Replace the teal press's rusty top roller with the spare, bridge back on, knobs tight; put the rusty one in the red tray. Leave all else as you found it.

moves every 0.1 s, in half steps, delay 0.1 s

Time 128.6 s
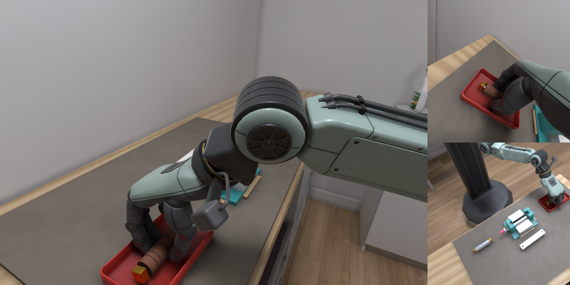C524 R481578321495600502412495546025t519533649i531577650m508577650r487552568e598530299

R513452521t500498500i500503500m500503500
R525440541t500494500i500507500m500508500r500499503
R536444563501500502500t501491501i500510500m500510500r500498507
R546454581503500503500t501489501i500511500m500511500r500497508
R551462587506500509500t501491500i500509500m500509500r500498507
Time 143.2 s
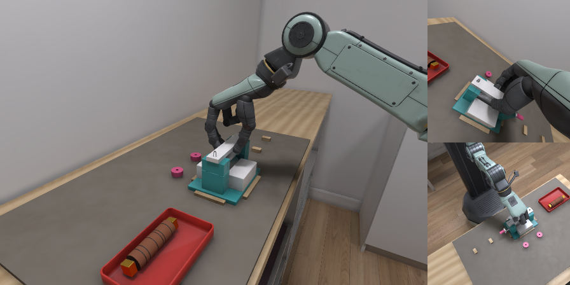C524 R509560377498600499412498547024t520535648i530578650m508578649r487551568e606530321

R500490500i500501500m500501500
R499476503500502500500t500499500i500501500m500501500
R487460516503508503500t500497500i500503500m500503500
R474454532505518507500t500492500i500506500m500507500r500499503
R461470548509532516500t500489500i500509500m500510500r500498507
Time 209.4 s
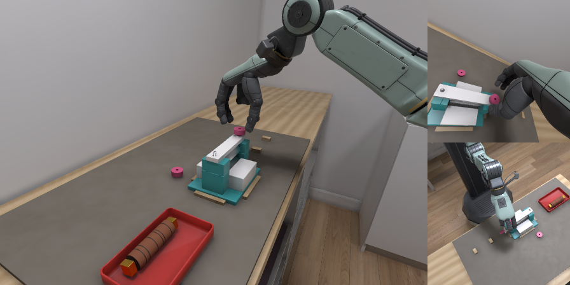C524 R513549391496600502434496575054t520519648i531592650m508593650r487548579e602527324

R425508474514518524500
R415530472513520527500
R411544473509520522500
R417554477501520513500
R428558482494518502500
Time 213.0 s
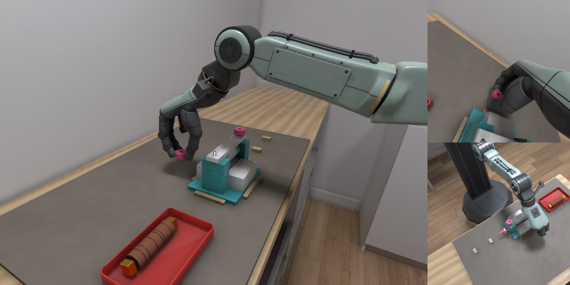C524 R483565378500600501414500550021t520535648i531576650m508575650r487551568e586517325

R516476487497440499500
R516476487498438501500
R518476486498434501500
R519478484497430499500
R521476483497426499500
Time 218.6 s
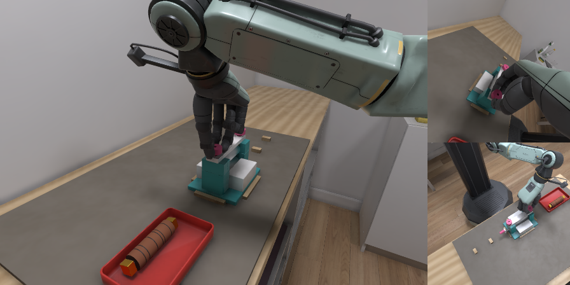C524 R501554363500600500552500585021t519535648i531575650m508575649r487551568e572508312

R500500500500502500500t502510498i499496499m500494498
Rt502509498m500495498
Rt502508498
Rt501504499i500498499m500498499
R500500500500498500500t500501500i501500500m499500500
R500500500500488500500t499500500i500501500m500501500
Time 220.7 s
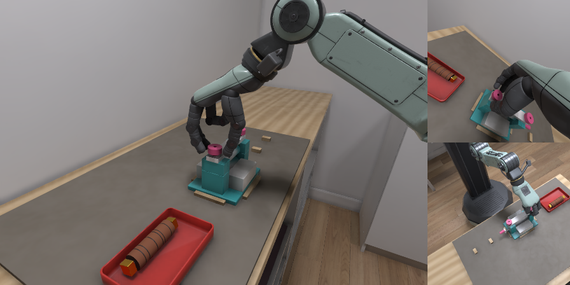C524 R501554362500600501408500539034t519529648i531582650m508583650r487548579e601529317

R499500503498428501500
R501500502497428499500
R500500500497426499500
R500500500497424499500
R501500502497424499500
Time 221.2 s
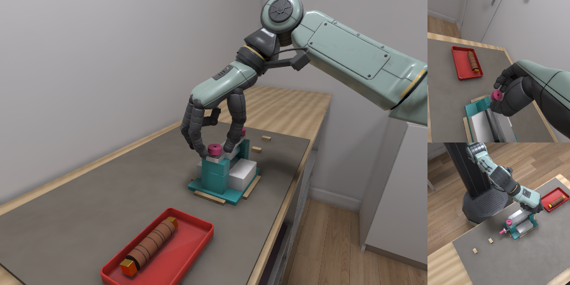C524 R501554362500600501404500470034t519529648i531582650m508583650r487548580e596522328

R501498502497426499500
R500498500500430500500
R500498500500436500500
R500498500499442498500
R500498500499446498500
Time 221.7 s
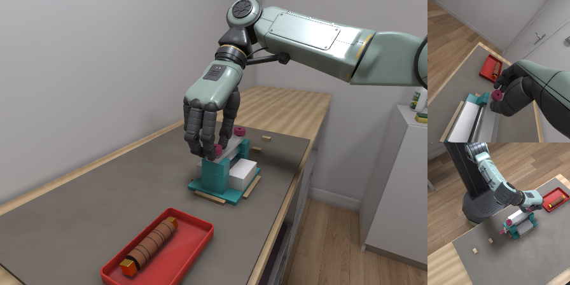C524 R501554363500600500450500413034t519529648i531582650m508583650r487548580e580502341

R500498500500452500500
R500498500500462500500
R500498500500474500500
R500500500500486500500
hold
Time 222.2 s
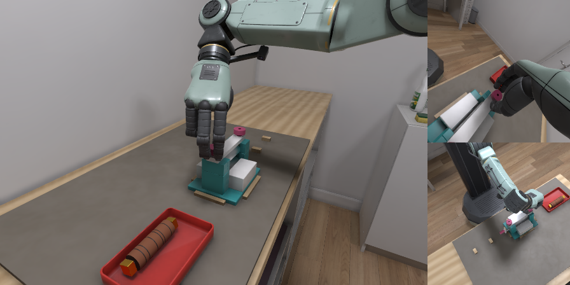C524 R501554363500600500485500401034t519529648i531582650m508583650r487548580e571487345

hold
R500498500t501501500i500498500m500499500
Rt501505500i500495500m500495500
R500498500i500495500
R500498500500502500500t500504500i500495500m500495500
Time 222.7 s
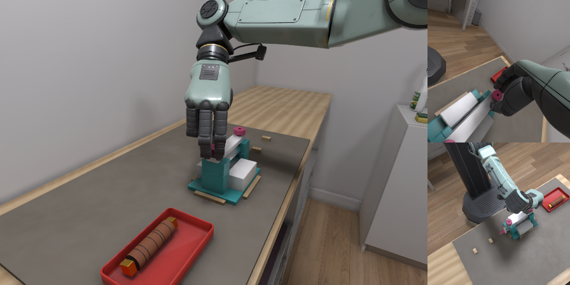C524 R501554363500600500485500401029t520532648i531579650m508580650r487548580e571487345

R500500500500506500500t499500500i500499500m501500500
R500500500500514500500t500505499i499498499m500499499r500500499
R500500500500528500500t501510497i499496498m500497498r500500496
R502500499500538500500t501512497i499495498m499496498
R499500498500546500500m500496499r500500496
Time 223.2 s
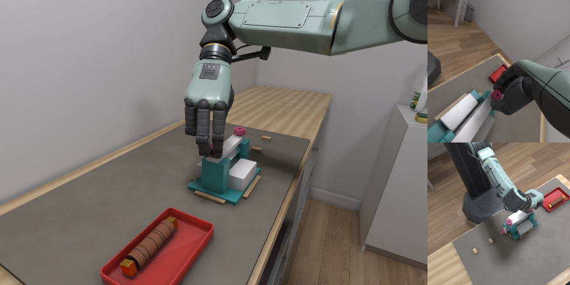C524 R501554363500600500473500404024t519534648i531576649m508577649r487549578e574493344

R499500498500554500500t502511497i499495499m500496499r500500497
R501498497500558500500t502512497i499494499r500500497
R499500498500564500500t502513497i499493499m500495499r500501497
R499500498500570500500m500494498r500501497
R499500498500576500500r500501497
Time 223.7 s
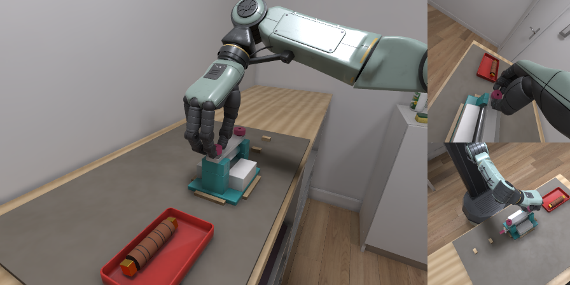C524 R501554363501600500423500436022t519535648i531575650m508576649r487549572e590515335

R499500498501578502500
R499500498501576502500t503514496r500501497
R499500498502576499500
R499500498502574499500
R499500498502572499500
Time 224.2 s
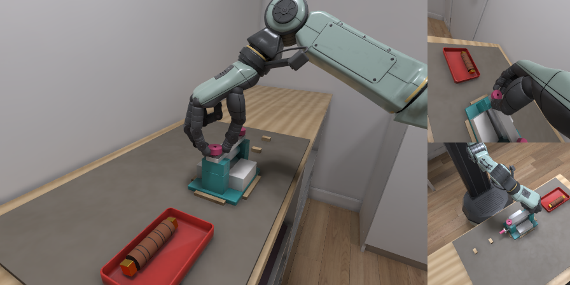C524 R501554363500600500400500504022t519535648i531575650m508576649r487551568e600527321

R499500498502572499500
R499500498502570499500
R499500498502570499500
R499500498501570497500
R499500498501572497500
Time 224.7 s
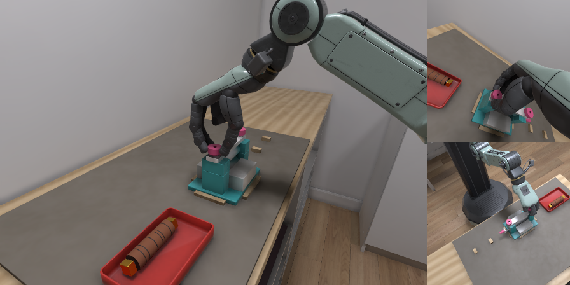C524 R501554363499600500421500562022t519535648i531576650m508576649r487551568e601529314

R497500499501574497500
R497500499501576497500
R499500498501578497500
R497500499501578497500
R498500501501580497500
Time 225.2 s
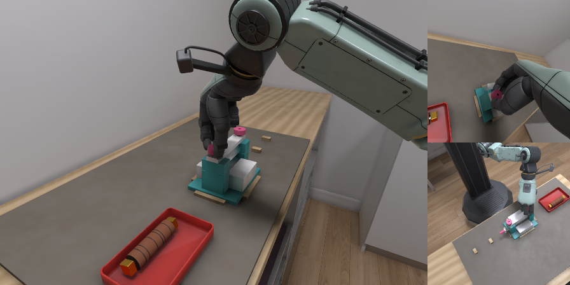C524 R501554363499600500489500599022t519535648i531576650m508576649r487551568e586522310

R498500501499578498500
R498500501498572496500
R500498500498562496500
R500498500498546496500
R500498500499524498500
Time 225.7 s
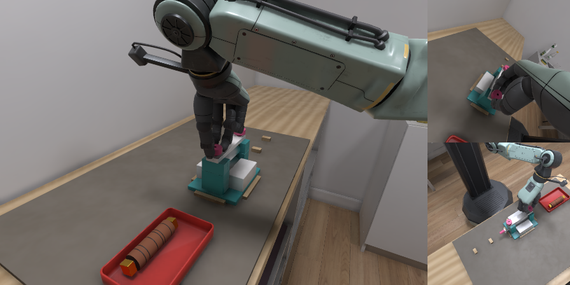C524 R501554363499600500553500585022t519535648i531576650m508576649r487551567e571507313

hold
Rt501511498i499494498m499495499r500501500
R500500500499500498500t501508498i499495498m499497499
hold
Rt501509498
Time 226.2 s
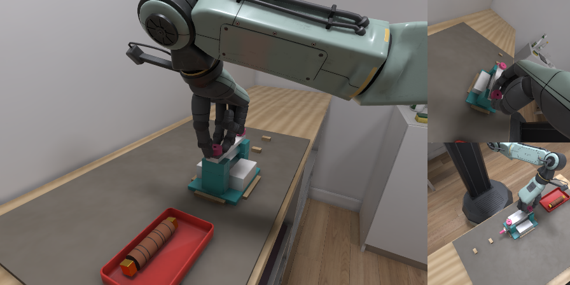C524 R501554363500600500559500581022t519534648i531576650m507575649r487551567e569505313

Rt501506499i500497499m500498499
Rt500502500i500499500m500499500
R500500500500496500500t500499500i500501500m500501500
R500500500500484500500
R500500500500470500500t500499500i500501500m500501500
R500500500500450500500t500499500i500501500m500501500
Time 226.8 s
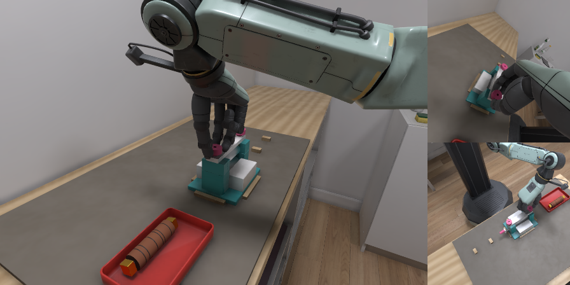C524 R501554363500600500548500588025t519533648i531577650m507577649r487552567e572509312

R500500500500434500500t500497500i500503500m500504500
R502500499501426502500i500503500
R502500499501422502500i500503500m500503500r500500501
R500500500500422500500i500502500m500502500r500498505
R501500502500424500500i500502500r500497508
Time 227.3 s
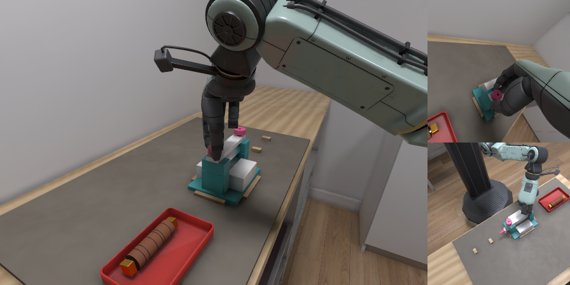C524 R501554362501600500479500598032t519530648i531581650m507581649r487551569e589524310

R500502500499426503500r500497508
R500502500499428503500r500499506
R501500502498430501500r500500504
R501500502498430501500
R500500500499430503500
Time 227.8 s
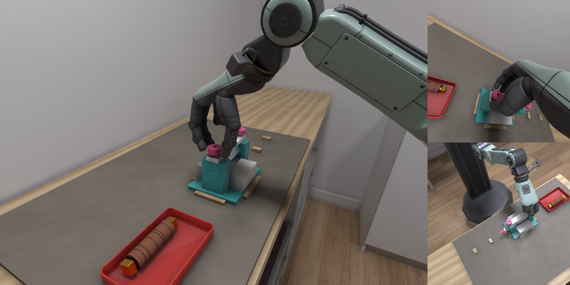C524 R501554362501600500425500567033t519530648i531582650m507582649r487548579e599529313

R500502500498430501500r500500501
R501502502498428501500
R501500502498428501500
R500500500498428501500
R498500501497428499500
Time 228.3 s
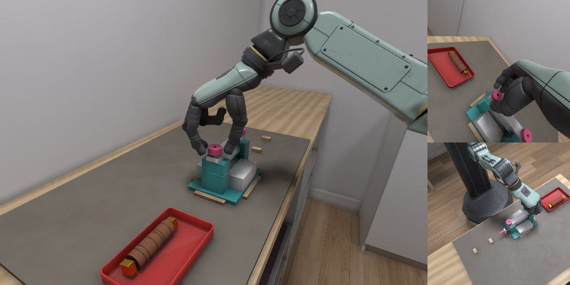C524 R501554362500600501400500497033t519530648i531582650m507582649r487548580e599526323

R499500503497426499500
R501500502497424499500
R500500500497422499500
R500498500497426499500
R500498500497432499500
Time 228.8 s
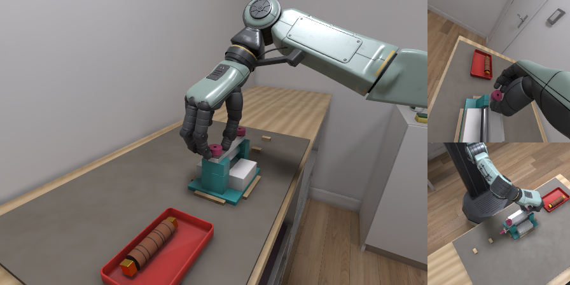C524 R501554362500600501423500436033t519530648i531582650m507582649r487548580e590516334

R500498500500436500500
R500498500500442500500
R500498500499448498500
R500498500500454500500
R500498500500464500500
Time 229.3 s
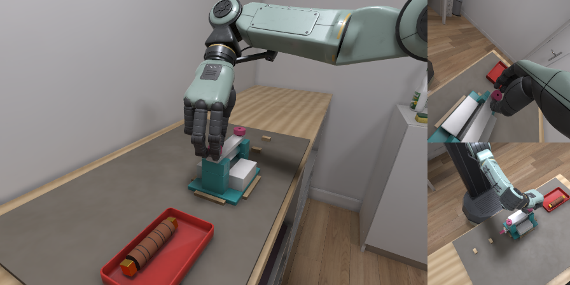C524 R501554363500600500474500403033t519530648i531582650m507582649r487548580e574493344

R500498500500476500500
R500498500500488500500
hold
R500500500
hold
Rt500502500i500498500m501499500
Rt500504500i500496500m501497500
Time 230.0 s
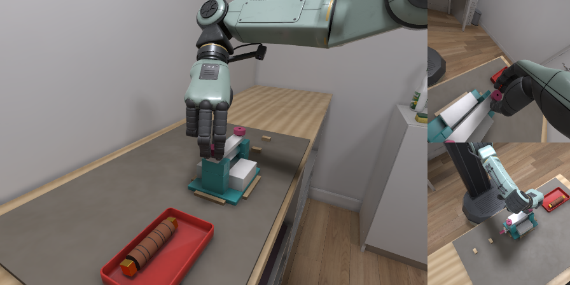C524 R501554362500600500485500401033t519530648i531582650m508582649r487548580e571487345

R500502500t500504500i500496500
R500502500500502500500t500501500i500496500m500496500
R500500500500504500500t500498500i500496500m500496501
R500500500500508500500t500501500i500501500m500501500
R500500500500516500500t501506499i499499500m500500499r500500499
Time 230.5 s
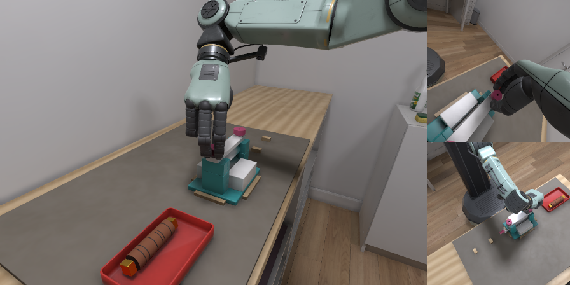C524 R501554363500600500482500402027t519531649i531577650m508577650r487548580e572489345

R502500499500530500500t501512498i499497499m500498499r500500496
R502500499500542500500t501512497i499495499m500496499
R501500497500550500500t502513497i500494498m500496499r500500496
R501500497500554500500t503513496m499495498r500500497
R499500498500560500500t504513497i499493498r500500497
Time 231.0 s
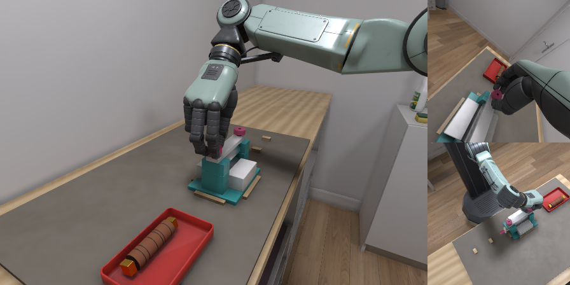C524 R501554363500600500449500414022t518535648i531576649m508577649r487548575e580502341

R499500498500566500500t504514496m500495498r500500497
R501500497500572500500t504514497r500501497
R499500498501576502500r500501497
R498500496501578502500
R498500496500578500500i499493498r500501497
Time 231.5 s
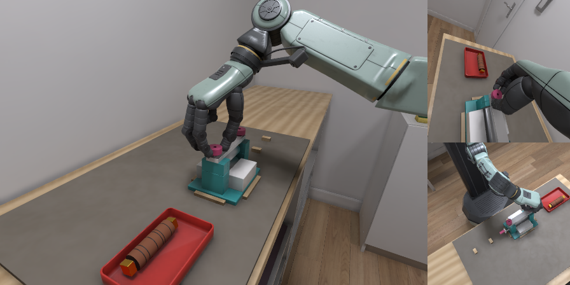C524 R501554363500600500404500472021t518535648i531576649m508576648r487549570e596522328

R498500496500576500500
R498500496503574501500
R499500498503572501500t505514496r500502499
R497500499500570500500
R497500499500570500500
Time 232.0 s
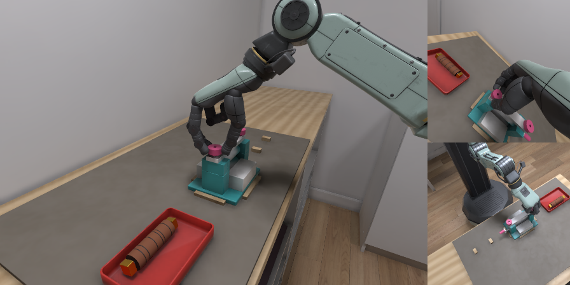C524 R501554363500600499409500541021t518536648i531576649m508576649r487552567e601529317

R497500497502570499500
R497500497502572499500
R497500499502572499500
R497500499501574497500
R497500499501576497500
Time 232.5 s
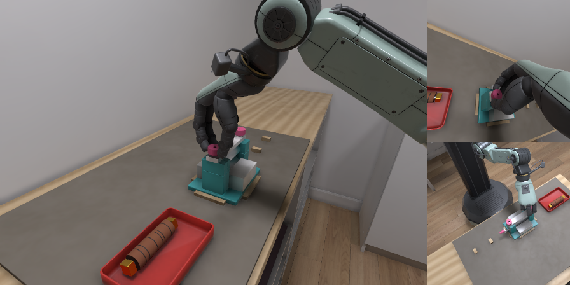C524 R501554362500600499456501590021t519536648i531576649m508576649r487552567e595527311

R496500500501578497500
R497500499501580497500
R498500501501580497500
R498500501501578497500
R498498501501570497500
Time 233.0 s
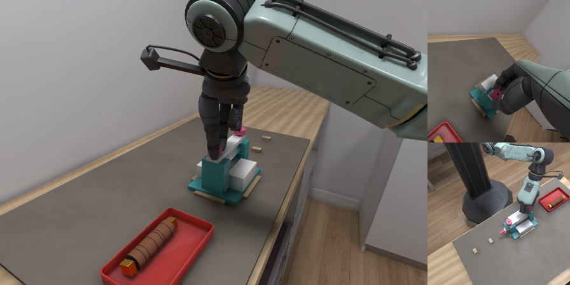C524 R501554362500600500530500595021t519536648i531576649m508576648r487552567e578515311

R498498501499558498500
R499498503500540500500
R501498502500518500500
hold
hold
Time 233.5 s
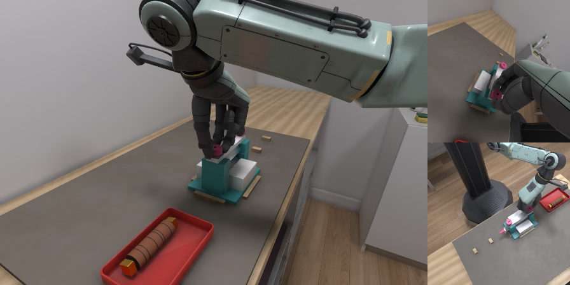C524 R501554362500600500558500582021t519536648i531576649m508576648r487552567e570506313

Rt504511497i499494498
R499498503499496498500t501504499i499498499m500499499
R499498503500486500500t500499500i500501500m500501500
R500498500500472500500
R500500500500452500500i500501500m500501500
R500500500500434500500t500500499i500501500m500501500
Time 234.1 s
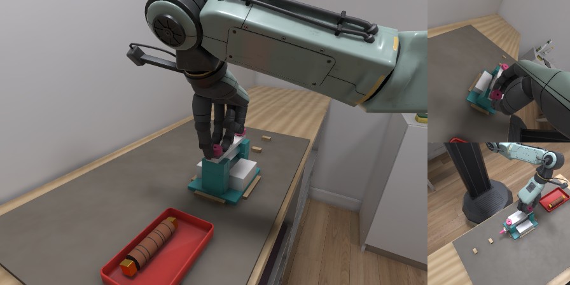C524 R501554362500600500548500588025t519533648i531577649m508577648r487552567e573509312

R500500500500424500500t500498500i500503500m500503500
R500502500501420502500t500497500m500504500
R502502499501420502500m500502500
R502500499501422502500i500502500m500501500r500498504
R500500500501422502500m500501501r500498506
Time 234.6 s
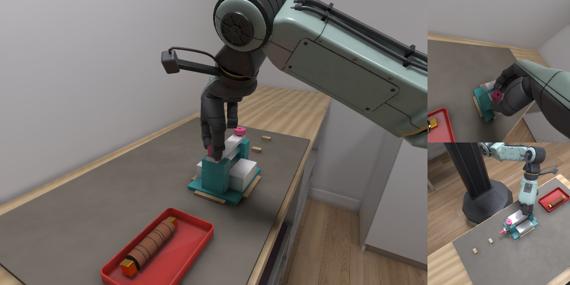C524 R501554363501600500479500598031t519531648i531580649m508581649r487552567e590524310

R501500502500424500500r500499506
R501500502498428501500m500502501r500499507
R500502500498430501500r500499506
R500502500498430501500r500499505
R500502500498430501500
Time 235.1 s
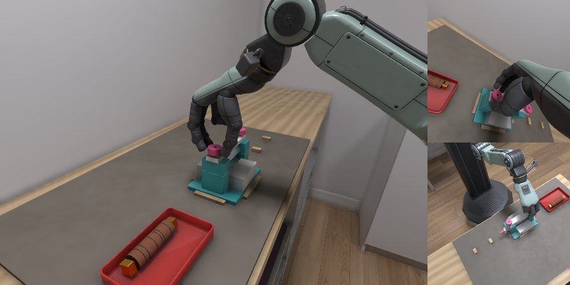C524 R501554363501600501419500559033t519530648i531582649m508582650r487549577e600529314

R500500500498430501500
R500500500498428501500
R501500502498426501500
R501502502497426499500
R500500500497424499500
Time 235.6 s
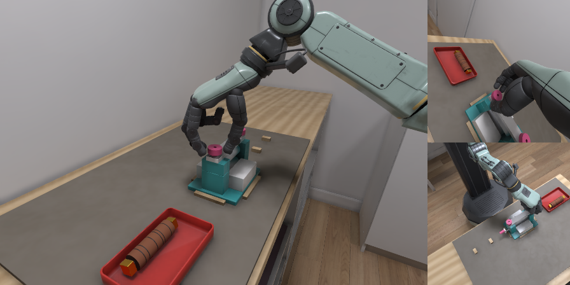C524 R501554363500600502401500486033t519530648i531582649m508583650r487549579e597524326

R500500500497422499500
R500500500497424499500
R500498500497428499500
R500498500497432499500
R500498500499438498500
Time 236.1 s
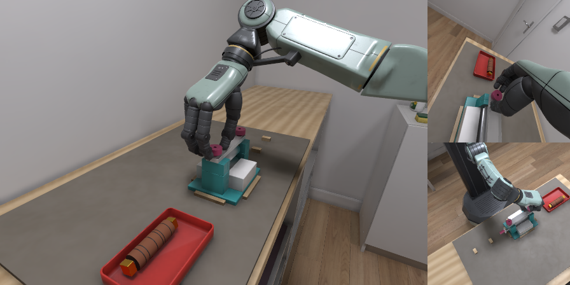C524 R501554363499600501430500429033t519530648i531582649m508583650r487549579e587512337

R500498500499444498500
R500498500500448500500
R500498500500458500500
R500500500500468500500
R500500500500480500500
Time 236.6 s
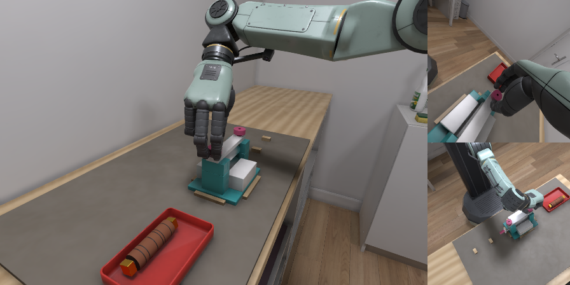C524 R501554363500600500478500402033t519530648i531582649m508583650r487549579e572490345

R500498500500492500500
hold
R500500500
Rt500499500i500501500
Rt500502500i500498500m500496500
Rt500503500i500496500m500495500
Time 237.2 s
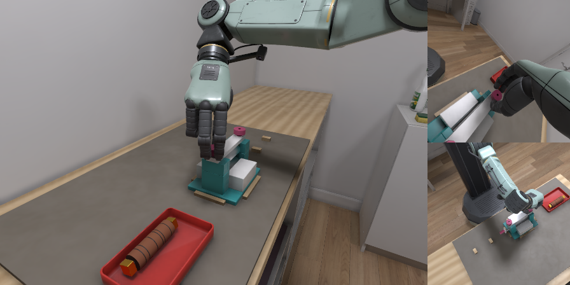C524 R501554363499600500484500401033t519530648i531582649m508583650r487549579e571488345

Rm500495500
Rt500503500i500496500m500496500
R500502500500504500500t500498500i500496500
R500502500500510500500t501501500i499500500m500499500
R502500499500522500500t501507498i499499499m500498498r500500497
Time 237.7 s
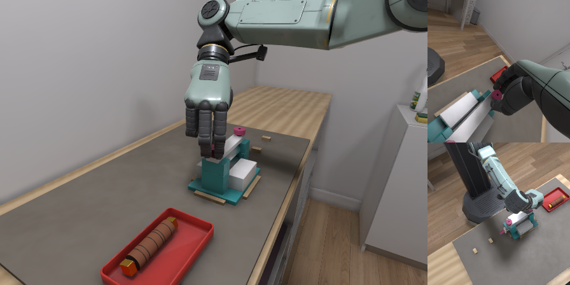C524 R501554363499600500482500402025t519532648i531576650m508576650r487549579e572490345

R502500499500534500500t501514497i499497499m499495498
R502500499500542500500i499495499m499495498r500500496
R499500498500550500500t502513497m500494498r500500497
R499500498500556500500i500494499m500493498r500500497
R499500498500560500500t502513497r500500497
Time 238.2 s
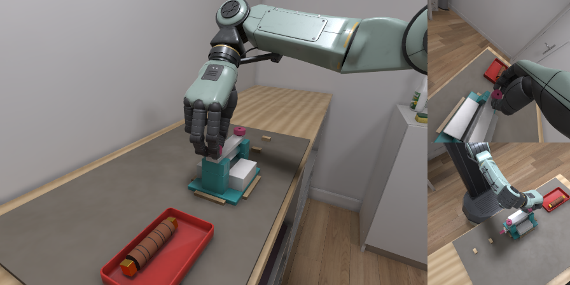C524 R501555363500600500446500416022t519535648i530576649m508575649r487549575e583507339

R499500498500566500500r500500497
R499500498500572500500r500501497
R501500497500578500500
R499500498500578500500r500501497
R499500498502576499500
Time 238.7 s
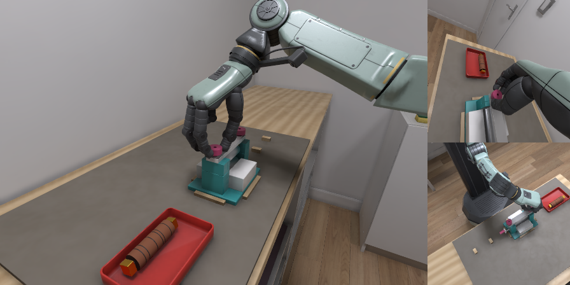C524 R501554363500600499405500469021t519535648i531575650m508575650r487550570e596522328

R499500498503574501500
R499500498503572501500i499495498r499502499
R499500498502570499500
R499500498502570499500
R499500498502570499500
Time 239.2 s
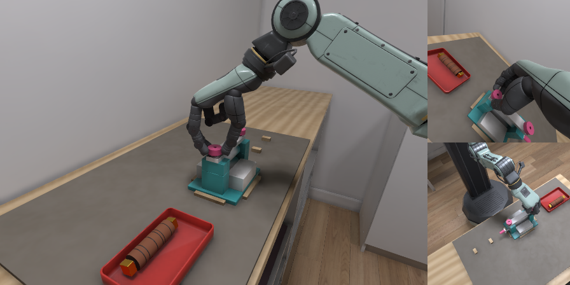C524 R501554363500600500405500532021t518535648i531575649m508575650r486552568e601528318

R499500498502570499500
R499500498501570497500
R497500499501572497500
R498500501501574497500t503512497m500493497
R498500501501576497500
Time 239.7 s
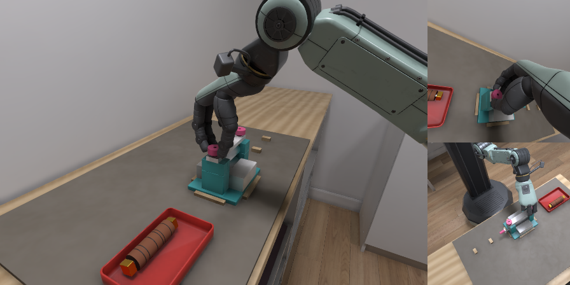C524 R501554363500600499453500588021t519535648i531576649m508575650r486552568e594527311

R497500499501578497500
R497500499501580497500
R497500499501578497500
R498500501501576497500
R498500501499568498500
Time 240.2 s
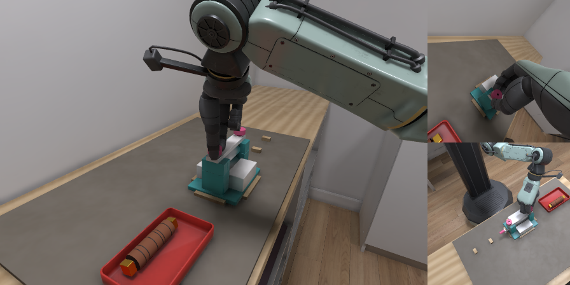C524 R501555363499600500526500597021t520535648i531576649m508575649r486552568e577514311

R500498500499554498500
R500498500499534498500
R500500500499514498500
hold
hold
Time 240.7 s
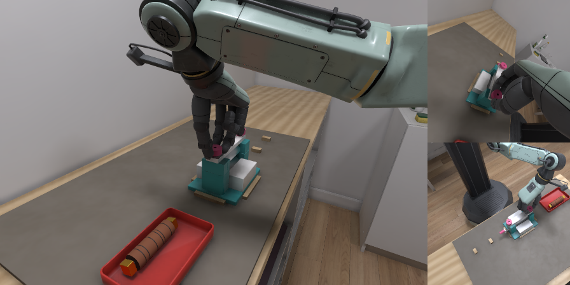C524 R501555362499600500558500582021t520535648i531576649m508575649r486552568e570506313

Rt501509498i499496499m500496499
R498500501499496498500t500503500i500499500m500499500
R500500500500486500500t500499500i500501500m500501500
R500500500500472500500
R500500500500452500500t500499500i500501500m500501500
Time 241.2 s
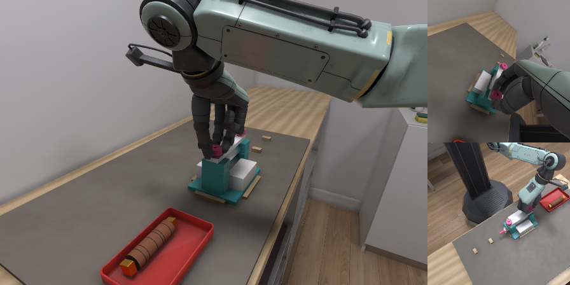C524 R501554363500600500554500584023t520534649i531576649m508576650r486552568e571507313

R500500500500434500500i500501500m500501500
R500500500501426502500t500497500i500504500m500503500
R500500500501422502500t500497500m500504500
R502500499500422500500i500502500
R503502501500424500500i500501500m500503500r500498504
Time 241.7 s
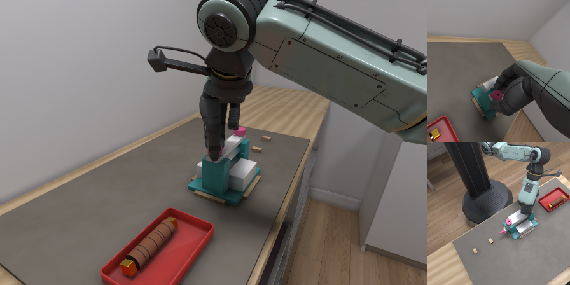C524 R501554362500600500495500600030t520531649i531580649m508579650r486552568e586521310

R500502500501426502500r501497508
R500500500501428502500i500501500r501497508
R500500500498428501500r500499506
R501502502498428501500r500499504
R501500502498430501500i500501500r500500503
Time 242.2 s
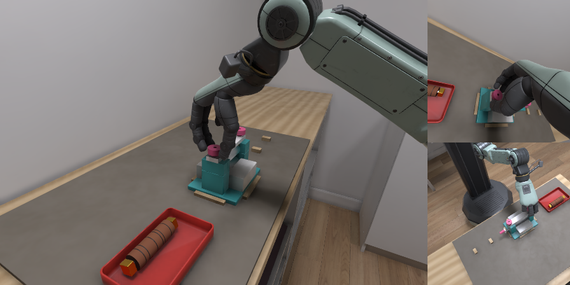C524 R501554362501600501430500571033t520530649i531582649m508582650r487549576e599529313

R500502500498430501500
R500500500498430501500r500500501
R501500502498428501500
R501500502498428501500
R500502500497428499500
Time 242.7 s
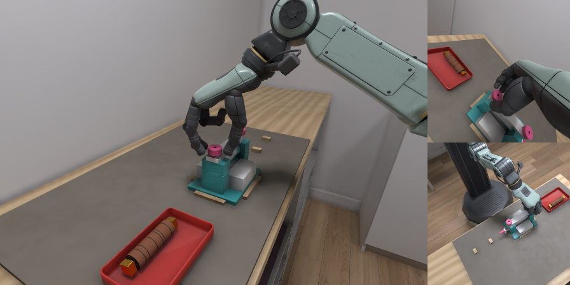C524 R501554362500600501401500510034t520530649i531583649m508582650r487548580e600527321

R500500500497426499500
R501500502497424499500
R501500502497424499500
R500498500497426499500
R500498500497430499500
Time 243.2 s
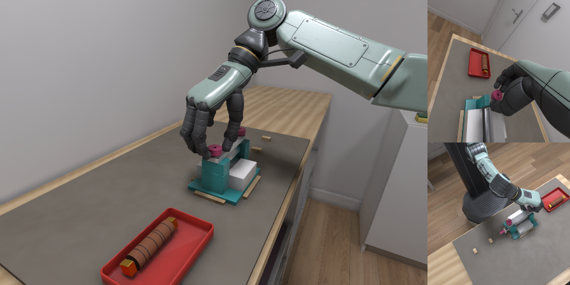C524 R501555363499600501423500436034t520530649i531583649m508582650r487548580e588513336

R500498500499436498500
R500498500500442500500
R500498500500448500500
R500498500499456498500
R500498500499464498500
